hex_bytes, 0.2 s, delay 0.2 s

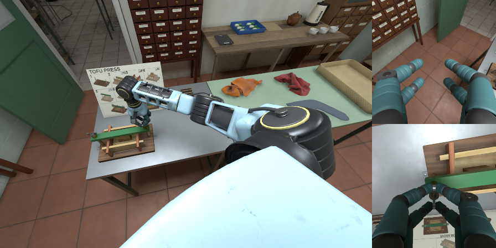R -215 585 418, 0 100 0, -100 0 -8, 0, tips 19 -7 131, 19 8 131, -19 8 131, -19 -8 130. L -626 359 -51, -61 62 50, 64 0 77, 34, tips 19 25 131, 19 -25 131, -19 -25 131, -19 25 131. Base. Head -42 55. Camera 758, 0 82 57, 100 0 0

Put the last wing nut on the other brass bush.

7F97F883E800800800FEF800800800800800800800800800800800800800800800800800800B31800800800800800800800800800800800800800800800800800
